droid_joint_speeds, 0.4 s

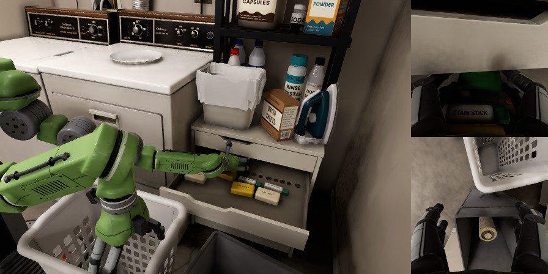R joints -14 81 31 5 110 160 44, 662 -51 773, 0 0 -100, 17 99 0, 126, tips 18 -74 147, 18 74 147, -18 74 147, -18 -74 147. L joints 21 70 -10 25 98 68 -24, 709 648 570, 19 89 -42, 98 -17 8, 80, tips 18 48 146, 18 -49 147, -18 -51 146, -18 52 146. Torso joints 265. Camera 912 -305 1249, -31 81 -51, 93 37 3

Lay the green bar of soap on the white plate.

[0.00, 0.00, 0.00, 0.00, 0.00, 0.00, 0.00, 0.00, 0.000, 0.000, 0.000, 0.000, 0.000, 0.000, 0.000, 0.000, 0.000, 0.000, 0.000, 0.000, -0.01, -0.08, 0.05, 0.11, 0.02, 0.05, -0.09, 0.49, 0.000, -0.021, 0.000, 0.000, 0.040, -0.001, 0.000, 0.025, -0.001, 0.000, -0.023, -0.001, 0.000]
